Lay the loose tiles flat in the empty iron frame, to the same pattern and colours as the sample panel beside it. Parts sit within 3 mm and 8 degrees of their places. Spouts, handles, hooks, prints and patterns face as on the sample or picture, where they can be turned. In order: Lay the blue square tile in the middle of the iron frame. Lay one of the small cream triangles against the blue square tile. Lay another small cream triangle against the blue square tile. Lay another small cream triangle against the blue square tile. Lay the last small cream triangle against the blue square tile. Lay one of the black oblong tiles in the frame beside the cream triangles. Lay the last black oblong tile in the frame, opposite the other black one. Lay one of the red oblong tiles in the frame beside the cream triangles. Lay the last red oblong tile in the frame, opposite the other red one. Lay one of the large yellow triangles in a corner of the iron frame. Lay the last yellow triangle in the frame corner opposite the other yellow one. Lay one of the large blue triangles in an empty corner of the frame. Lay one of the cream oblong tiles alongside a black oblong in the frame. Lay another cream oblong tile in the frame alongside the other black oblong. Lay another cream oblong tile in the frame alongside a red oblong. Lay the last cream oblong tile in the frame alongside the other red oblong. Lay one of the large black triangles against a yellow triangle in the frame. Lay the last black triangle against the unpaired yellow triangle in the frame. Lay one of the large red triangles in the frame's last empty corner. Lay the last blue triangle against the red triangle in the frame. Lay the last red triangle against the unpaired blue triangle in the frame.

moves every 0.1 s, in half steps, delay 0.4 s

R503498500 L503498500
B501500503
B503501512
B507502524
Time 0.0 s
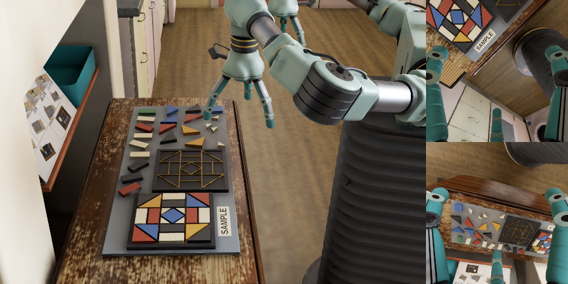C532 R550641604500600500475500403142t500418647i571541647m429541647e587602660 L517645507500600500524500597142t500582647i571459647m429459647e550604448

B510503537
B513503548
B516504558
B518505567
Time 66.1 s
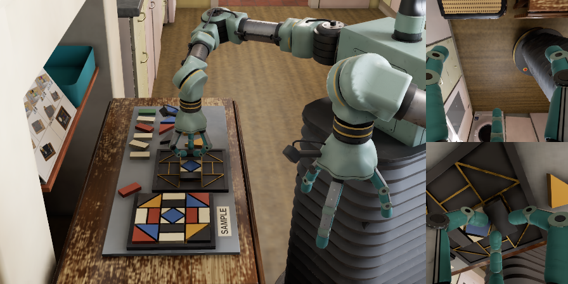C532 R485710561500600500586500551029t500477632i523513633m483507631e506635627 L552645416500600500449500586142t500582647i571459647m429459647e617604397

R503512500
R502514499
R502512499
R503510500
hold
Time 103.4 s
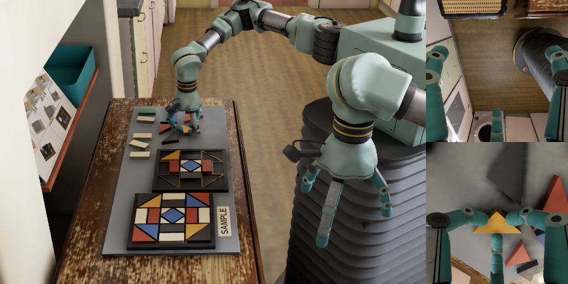C532 R482716606500600499457501590029t500477633i519511634m480511633e530632651 L552645416500600500449500586142t500582647i571459647m429459647e617604397

hold
R503492500i495498497m504498498
R502486499
R503478498501502502500
R504472492501506502500
R508468477500518500500
R511464457500532500500
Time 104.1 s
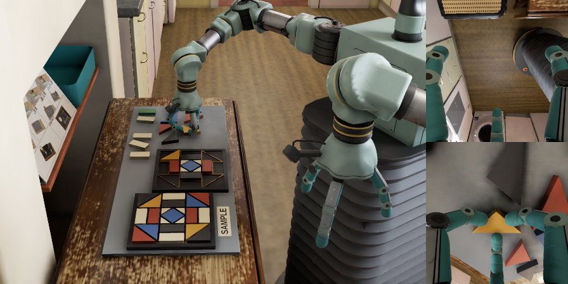C532 R482715606500600499457501590028t500477633i519510633m481511632e530632652 L552645416500600500449500586142t500582647i571459647m429459647e617604397

R518464428500552500500
R524466407502568499500
R528476391500580500500
R531484385500586500500e431490441
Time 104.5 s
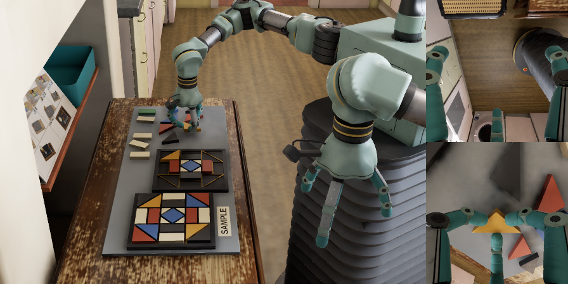C532 R482711602500600499466501594028t500477633i519510632m481511632e530632651 L552645416500600500449500586142t500582647i571459647m429459647e617604397

R531492382500590500500e425492433
R531494382500590500500e424492421
R530498383500590500500
R531498382500590500500
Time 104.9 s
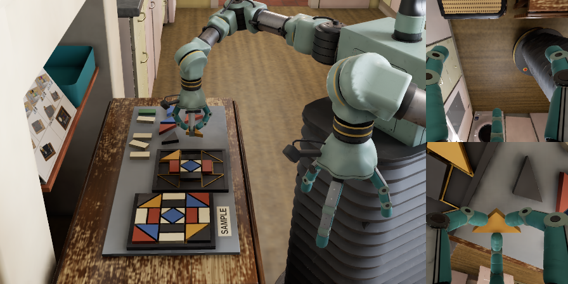C532 R487706585500600500510500599028t500477633i519510632m481511632e521631644 L552645416500600500449500586142t500582647i571459647m429459647e617604397

R531502382497590500500
R531506385497590500500
R527510397498582501500
R523512412500570500500
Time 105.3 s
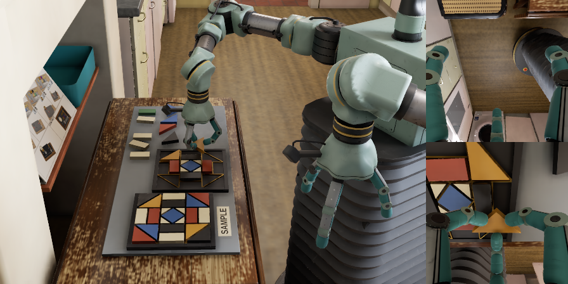C532 R492706563500600501560500580028t500477633i519510632m481511632e508630630 L552645416500600500449500586142t500582647i571459647m429459647e617604397

R517510438500548500500
R512508462500530500500t500503498i496498499
R507504483498514501500
hold
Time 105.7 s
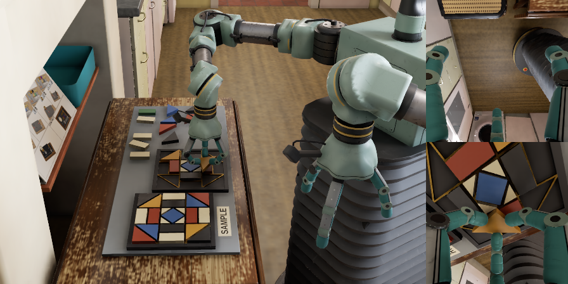C532 R497708544500600500591500540028t500477633i519510632m481511632e498635613 L552645416500600500449500586142t500582647i571459647m429459647e617604397

hold
R501498502500500500500
hold
hold
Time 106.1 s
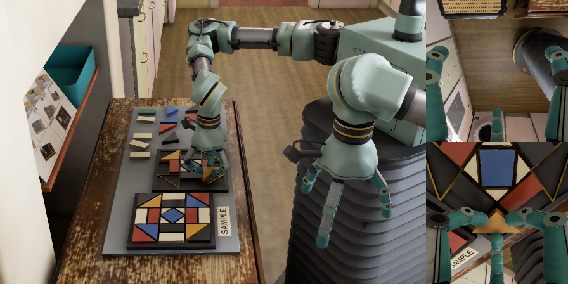C532 R498710539500600500596500527028t500477632i519510633m481511632e497637608 L552645416500600500449500586142t500582647i571459647m429459647e617604397

R501502502
R502506503500502500500
R502512503
R501514502
R501512502
R502508499
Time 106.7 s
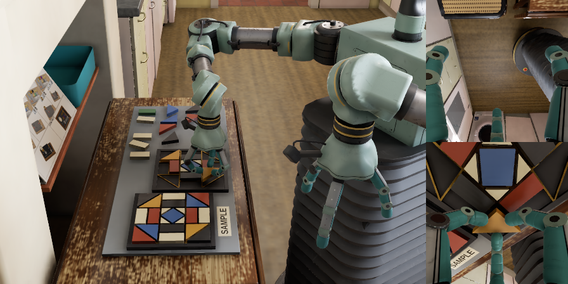C532 R498710539500600500596500527028t500477632i519510633m481511632e497638608 L552645416500600500449500586142t500582647i571459647m429459647e617604397

R503504500
hold
hold
hold
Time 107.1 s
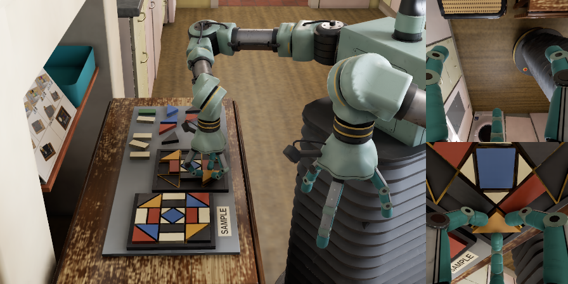C532 R498713539500600500596500527028t500477632i519510633m481511632e497639608 L552645416500600500449500586142t500582647i571459647m429459647e617604397

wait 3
R501498502
hold
Ri496498497m503497497
hold
hold
R501498502t500502499i498499499m502498499
Rt500500501i500500501m501500500
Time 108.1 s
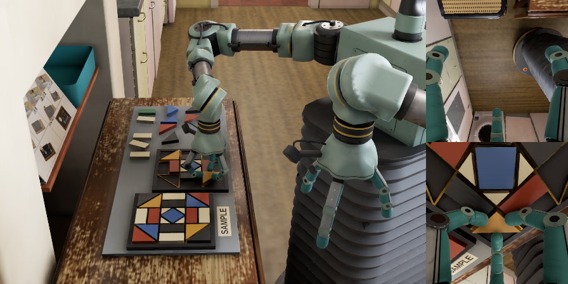C532 R498713539500600500596500527028t500477632i519510633m481511632e497639608 L552645416500600500449500586142t500582647i571459647m429459647e617604397

Rt500498500i502501500m499501500
Rt500497500i503502500m498502500
hold
Ri503502500
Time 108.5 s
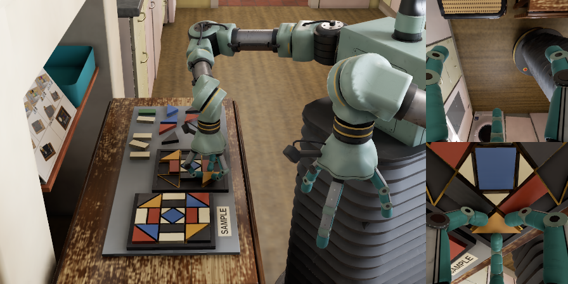C532 R498713539500600500596500527028t500477632i518510633m480511632e497639608 L552645416500600500449500586142t500582647i571459647m429459647e617604397

hold
hold
hold
hold
